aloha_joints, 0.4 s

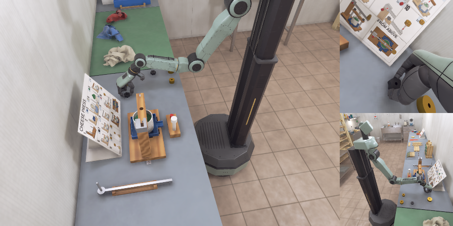R joints -4 23 81 7 -68 -12, 728 86 873, 0 0 -100, 97 26 0, 16, tips 20 31 148, 21 78 150, 8 52 85, -13 48 76. Torso joints 698. Base. Camera 436 1217 1969, 1 -66 -75, -100 2 -3
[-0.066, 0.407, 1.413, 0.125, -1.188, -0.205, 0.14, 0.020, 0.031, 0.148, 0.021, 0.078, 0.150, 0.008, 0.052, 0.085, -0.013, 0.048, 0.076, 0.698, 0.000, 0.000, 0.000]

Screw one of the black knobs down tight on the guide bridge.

[-0.066, 0.420, 1.474, 0.121, -1.261, -0.195, 0.01, 0.022, 0.057, 0.140, 0.025, 0.054, 0.141, 0.008, 0.052, 0.080, -0.013, 0.049, 0.071, 0.698, 0.000, 0.000, 0.000]
